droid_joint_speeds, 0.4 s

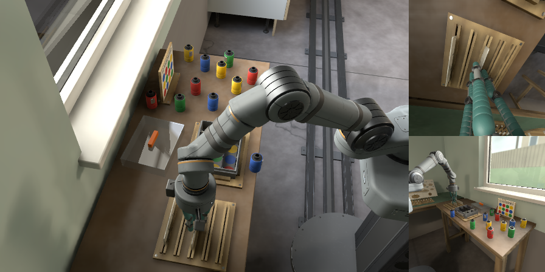R joints -23 -3 49 92 -12 45 44, 578 243 47, 1 0 -100, -50 -87 0, 21. Torso joints 740. Base. Camera 473 742 1046, 11 -63 -77, -98 -19 1

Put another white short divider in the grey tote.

[0.01, 0.00, -0.01, 0.02, 0.04, -0.02, -0.02, 1.00, 0.000, 0.000, 0.000, 0.000]
